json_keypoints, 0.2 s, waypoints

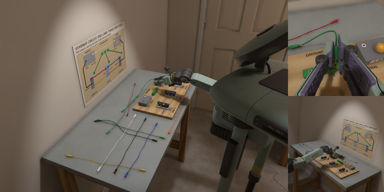R 861 -114 91, 86 24 -45, 26 -96 0, 7. Base. Camera -180 715 823, 69 -48 -54, -58 -81 -2
{"arm": {"points": [757.6, -142.7, 145.4, 857.3, -101.3, 91.3, 864.5, -127.5, 91.2]}, "base": [0.0, 0.0, 0.000]}

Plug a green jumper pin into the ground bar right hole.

{"arm": {"points": [758.6, -142.4, 135.4, 859.2, -104.3, 81.3, 864.6, -124.0, 81.2]}}
